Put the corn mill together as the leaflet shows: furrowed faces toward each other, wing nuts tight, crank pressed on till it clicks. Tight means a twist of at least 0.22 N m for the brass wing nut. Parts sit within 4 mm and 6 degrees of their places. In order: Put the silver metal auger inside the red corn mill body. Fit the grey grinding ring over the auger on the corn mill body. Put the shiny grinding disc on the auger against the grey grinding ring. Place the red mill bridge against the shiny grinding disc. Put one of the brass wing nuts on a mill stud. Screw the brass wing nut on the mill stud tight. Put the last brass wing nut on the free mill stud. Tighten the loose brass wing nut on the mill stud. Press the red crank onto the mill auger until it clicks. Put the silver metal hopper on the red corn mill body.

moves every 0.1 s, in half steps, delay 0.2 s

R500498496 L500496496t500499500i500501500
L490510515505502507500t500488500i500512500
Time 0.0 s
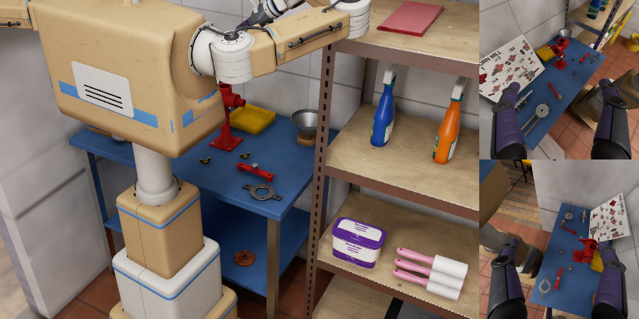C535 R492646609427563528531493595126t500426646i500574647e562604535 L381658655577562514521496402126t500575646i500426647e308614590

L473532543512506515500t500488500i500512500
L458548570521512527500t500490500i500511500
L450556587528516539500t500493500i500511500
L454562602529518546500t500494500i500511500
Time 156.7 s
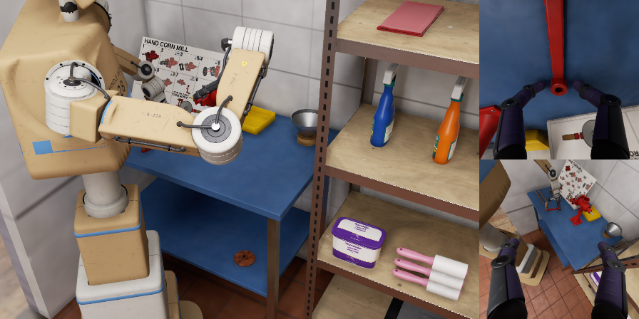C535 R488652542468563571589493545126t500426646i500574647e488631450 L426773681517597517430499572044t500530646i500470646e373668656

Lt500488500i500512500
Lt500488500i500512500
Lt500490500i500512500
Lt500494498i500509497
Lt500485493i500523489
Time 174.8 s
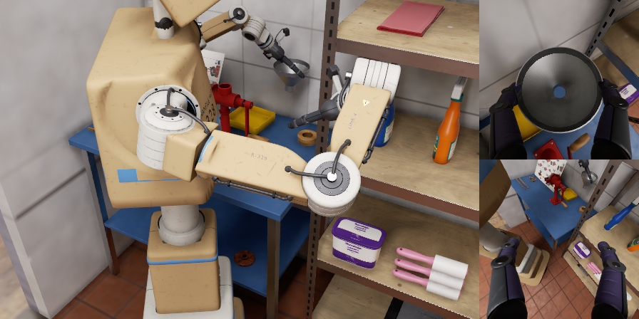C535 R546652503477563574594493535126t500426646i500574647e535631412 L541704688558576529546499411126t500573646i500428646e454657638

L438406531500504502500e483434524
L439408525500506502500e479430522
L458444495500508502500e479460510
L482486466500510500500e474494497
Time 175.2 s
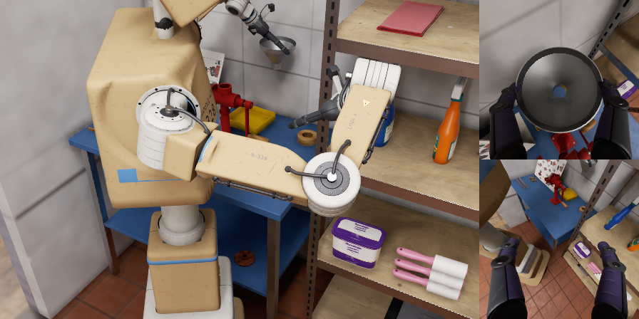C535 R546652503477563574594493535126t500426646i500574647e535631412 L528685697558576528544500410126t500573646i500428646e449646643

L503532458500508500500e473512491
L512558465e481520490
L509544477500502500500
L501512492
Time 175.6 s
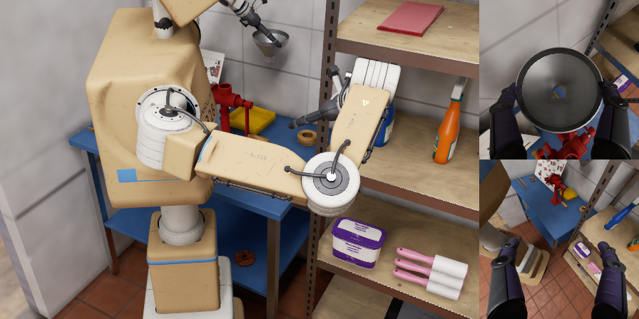C535 R546652503477563574594493535126t500426646i500574647e535631412 L524681693560576525538500408126t500573646i500428646e443643643

hold
hold
B500499500
B495494504
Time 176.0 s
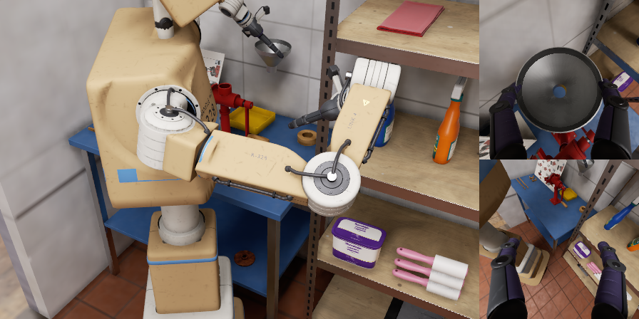C535 R546652503477563574594493535126t500426646i500574647e535631412 L525688690560576524537500407126t500573646i500428646e442646642

B487484511
B479473519
B473465525
B470462527
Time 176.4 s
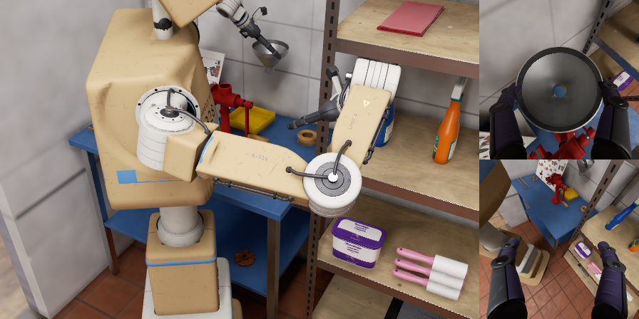C535 R544652502476563574593494536126t500426646i500574647e534631409 L521688689559577525539500408126t500573646i500428646e437646638

B469460527
B472464525
B478472520
B486482512
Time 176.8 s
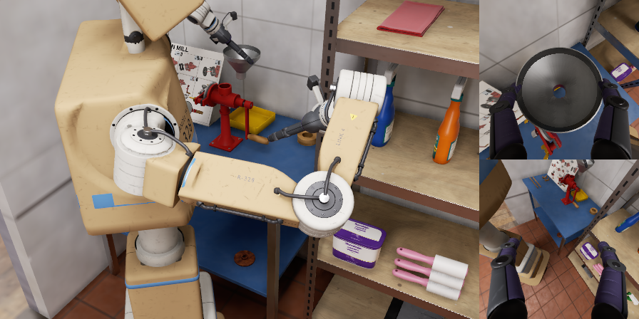C535 R532652490470563572590493543126t500426646i500574647e530631398 L493687674558576530546500411126t500573646i500428646e416646619

hold
hold
hold
hold
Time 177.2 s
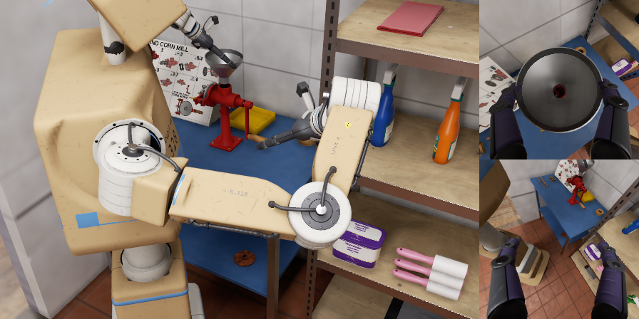C535 R527652484467563571588493547126t500426646i500574647e528631394 L481687667556576532549500413126t500573646i500428646e406646609

L493490491
hold
hold
hold
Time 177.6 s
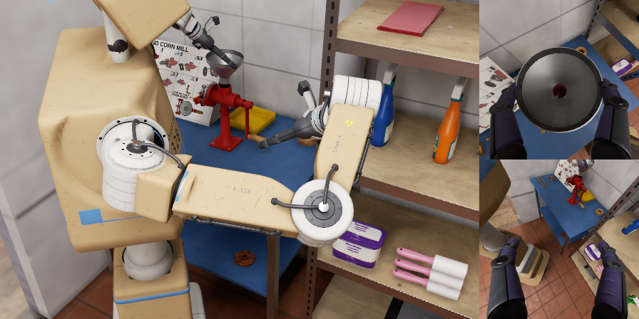C535 R527652485467563570588493547126t500426646i500574647e528631393 L482688668556576532549500413126t500573646i500428646e406646609

L498498502
L496498504
hold
L498496498
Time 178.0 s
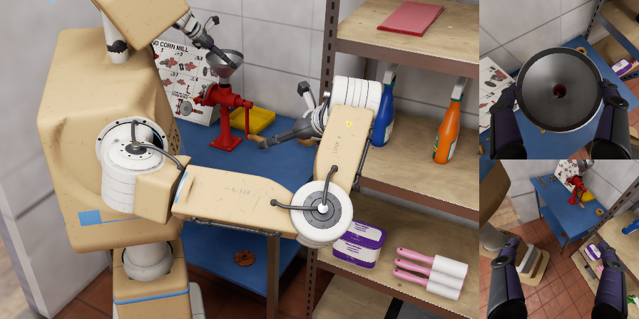C535 R527652485467563570588493547126t500426646i500574647e528631393 L482688668556576532549500413126t500573646i500428646e406646609

L498496498
hold
hold
L495504493503500494500
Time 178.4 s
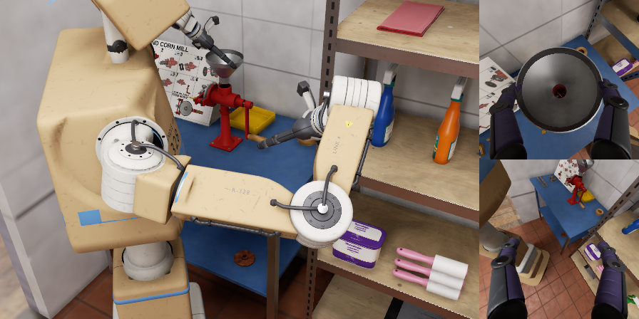C535 R527652485467563571588493547126t500426646i500574647e528631393 L482688669556576532549500413126t500573646i500428646e406646609

L491510491505500489500
L491510491
L494508495
R498498496 L498512496
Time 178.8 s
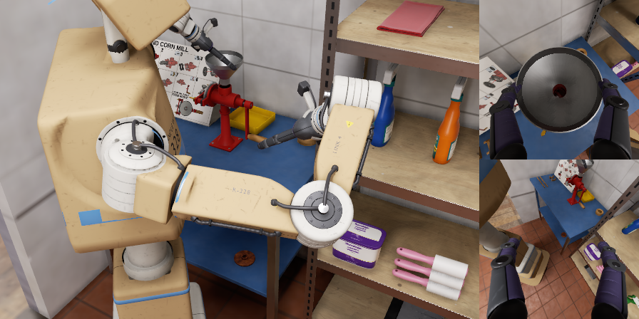C535 R527652485467563570588493547126t500426646i500574647e528631393 L481690669559573533549500413126t500573646i500428646e404649607

L498512496
L496506496
hold
hold
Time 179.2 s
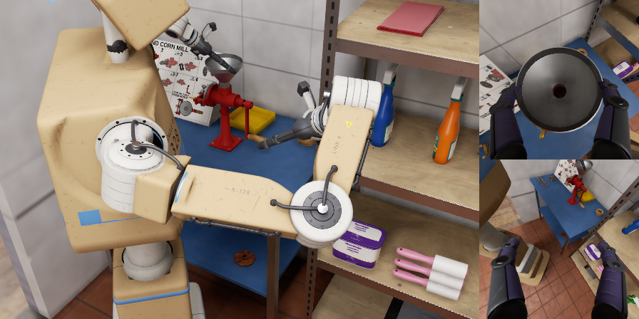C535 R527652485467563570588493547126t500426646i500574647e528631393 L481693668560573534549500413126t500573646i500428646e403652605

hold
L498512498
L498528498
L498520496
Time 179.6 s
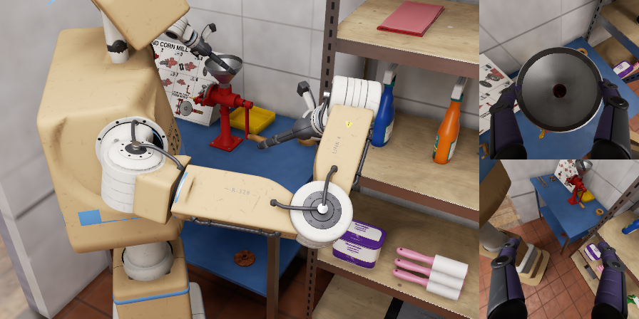C535 R527652485467563570588493547126t500426646i500574647e528631393 L481694668560573534549500413126t500573646i500428646e403652605

L498504496
hold
hold
Lt500490503i500514504
L496494498t500501500i500500501
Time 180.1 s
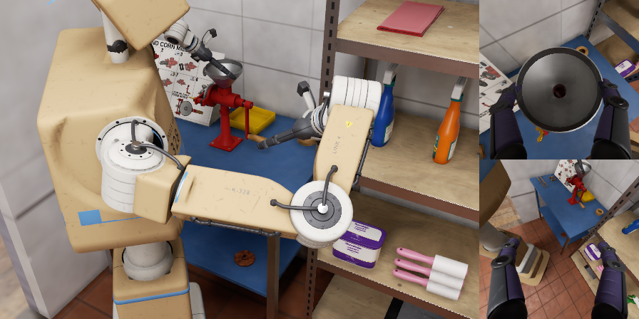C535 R527652485467563570588493547126t500426646i500574647e528631393 L481698668560573534549500413126t500573646i500428646e403654604

Lt500502499i500498500
L496492496t500504498i500497500
L495490493t500510494i500491495
L493484493t500517489i500483489
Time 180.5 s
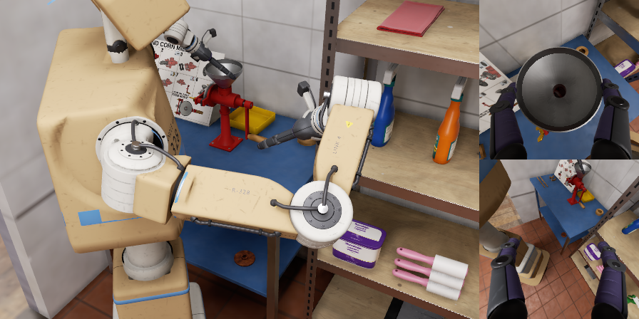C535 R527652485467563570588493547126t500426646i500574647e528631393 L480698668560573534549500413126t500576645i500425646e403654604

L481458488t500512492i500486491
L468432480i500492494
L462418476i500498498e474470501
L462416476e465452504
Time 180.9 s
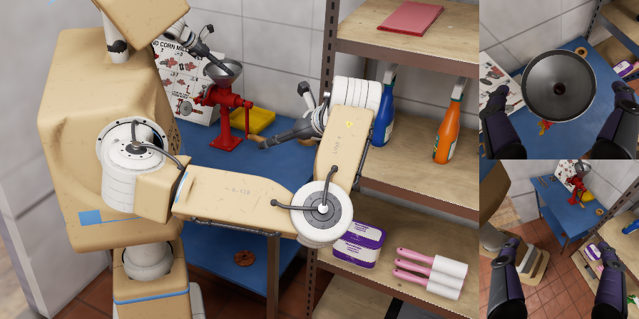C535 R527652485467563570588493547126t500426646i500574647e528631393 L478692667560572534549500413126t500591636i500410637e402653604

L464418478e467448504
L466422478e473450503
L478446483e482466500
L489468489
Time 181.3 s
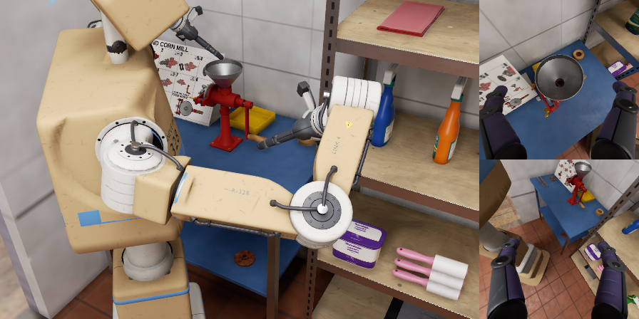C535 R527652485467563571588493547126t500426646i500574647e528631393 L470675662560572534549500413126t500591635i500410636e395645604

L494486495
L496494498
hold
hold
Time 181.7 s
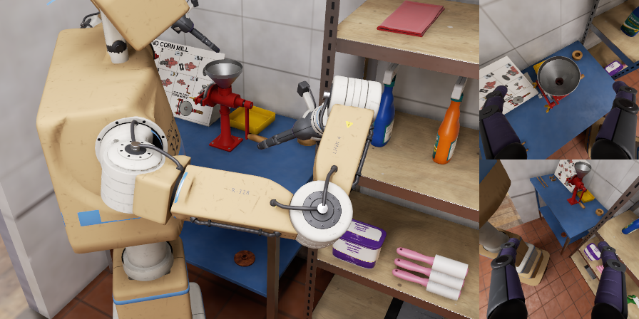C535 R527652485467563570588493547126t500426646i500574647e528631393 L468669661560573534549500413126t500591635i500410636e392640604

hold
hold
hold
hold
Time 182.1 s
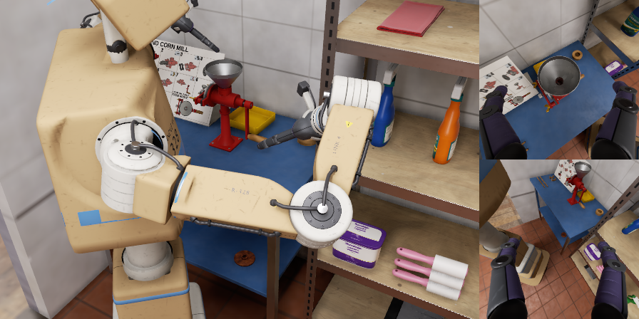C535 R527652485467563570588493547126t500426646i500574647e528631393 L468669661560573534549500413126t500591635i500410636e392640604

hold
hold
hold
hold
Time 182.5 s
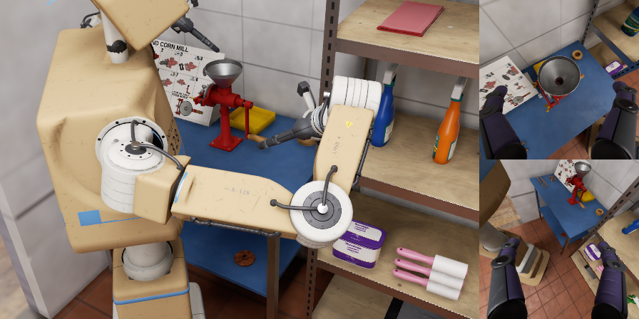C535 R527652485467563570588493547126t500426646i500574647e528631393 L468669661560573534549500413126t500591635i500410636e392640604

done
